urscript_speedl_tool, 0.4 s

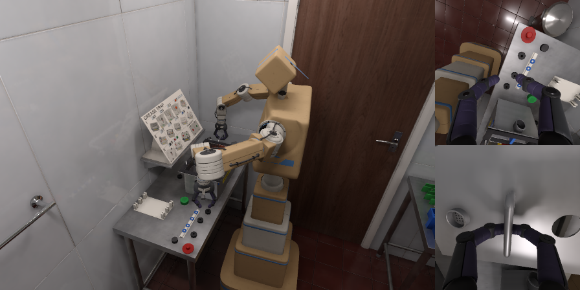R 29 1102 1748, 0 100 1, 92 0 -38, 0, tips 0 -5 130, 0 5 131. L -57 946 924, 0 100 0, -100 0 -2, 28, tips 0 23 146, 0 -22 147. Base. Camera 1173, 0 55 84, 100 0 0

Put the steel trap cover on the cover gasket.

speedl(in_tool([-0.001, 0.018, -0.143, 0.01, -0.01, 0.12]), a=5) # right
rq_move(255) # right
set_thumb([0.000, 0.000, 0.000]) # right
set_index([0.000, 0.000, 0.000]) # right
speedl(in_tool([-0.001, 0.000, 0.000, 0.00, 0.00, 0.00]), a=5) # left
rq_move(199) # left
set_thumb([0.000, 0.000, 0.000]) # left
set_index([0.000, 0.000, 0.000]) # left
set_base([0.000, 0.000, 0.000])
